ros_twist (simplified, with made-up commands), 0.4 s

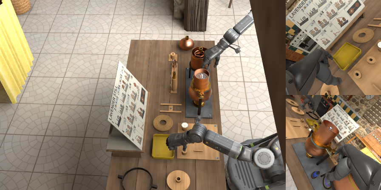R 391 -329 203, 17 5 -98, 93 33 18, 51, tips 15 3 124, 11 94 124, 6 43 74, -10 40 66, -21 39 59. L 660 150 126, 1 -1 -100, -91 42 -2, 49, tips 15 -3 125, 15 -90 125, 6 -44 74, -10 -41 66, -22 -39 59. Base. Camera 830 1100 1636, -1 -66 -75, -99 8 -5

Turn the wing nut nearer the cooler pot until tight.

right_twist: {linear: {x: 0.046, y: 0.053, z: 0.000}, angular: {x: 0.00, y: 0.00, z: 0.00}}
right_gripper: {position: 0.047}
right_thumb: {thumb_x: 0.000, thumb_y: 0.000, thumb_z: 0.000}
right_index: {index_x: 0.004, index_y: -0.002, index_z: 0.000}
right_middle: {middle_x: 0.000, middle_y: 0.000, middle_z: 0.000}
right_ring: {ring_x: 0.000, ring_y: 0.000, ring_z: 0.000}
right_little: {little_x: 0.000, little_y: 0.000, little_z: 0.000}
left_twist: {linear: {x: -0.001, y: 0.001, z: 0.001}, angular: {x: 0.00, y: 0.00, z: 0.00}}
left_gripper: {position: 0.049}
left_thumb: {thumb_x: 0.000, thumb_y: 0.000, thumb_z: 0.000}
left_index: {index_x: 0.000, index_y: 0.000, index_z: 0.000}
left_middle: {middle_x: 0.000, middle_y: 0.000, middle_z: 0.000}
left_ring: {ring_x: 0.000, ring_y: 0.000, ring_z: 0.000}
left_little: {little_x: 0.000, little_y: 0.000, little_z: 0.000}
cmd_vel: {linear: {x: 0.001, y: 0.000}, angular: {z: -0.002}}
